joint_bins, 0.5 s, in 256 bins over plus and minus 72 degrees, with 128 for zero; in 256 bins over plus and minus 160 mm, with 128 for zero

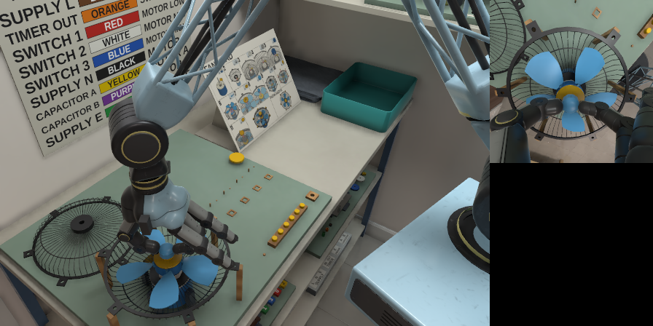R joints -18 35 34 116 -29 41 -157, 459 404 162, -3 -4 -100, -67 -74 5, 24, tips 0 -26 157, 30 123 159, 0 21 159, -30 122 159. Torso joints 596. Base. Camera -1 584 763, 61 -49 -63, -61 -79 2

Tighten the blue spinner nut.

115 123 109 129 150 122 190 13 128 133 125 128 118 135 128 123 125 128 119 134 128 128 128 128
